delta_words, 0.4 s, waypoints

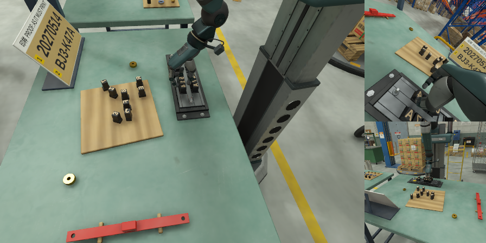R 21 487 530, 13 99 -7, -98 12 -17, 15, tips 15 26 124, 15 68 125, 6 44 69. Base. Camera 555, 3 80 60, 100 -4 0

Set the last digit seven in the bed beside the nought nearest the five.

R left 72 up 42 away 4 tipaway 5 ccw 5 tipright 1 open 1t500500500i500499500m500500505 B500500500
